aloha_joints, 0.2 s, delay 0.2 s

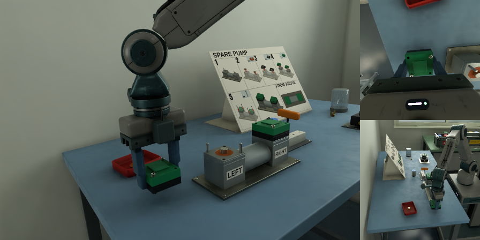R joints -27 32 25 95 -16 57 56, 434 373 52, 0 -1 -100, 2 -100 1, 60. Torso joints 430. Base. Camera 44 563 275, 82 -51 -26, -55 -83 -6
[-0.466, 0.551, 0.440, 1.660, -0.276, 1.000, 0.981, 0.54, 0.430, 0.000, 0.000, 0.000]

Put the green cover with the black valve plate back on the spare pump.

[-0.451, 0.506, 0.451, 1.653, -0.253, 1.048, 0.960, 0.45, 0.431, 0.000, 0.000, 0.000]
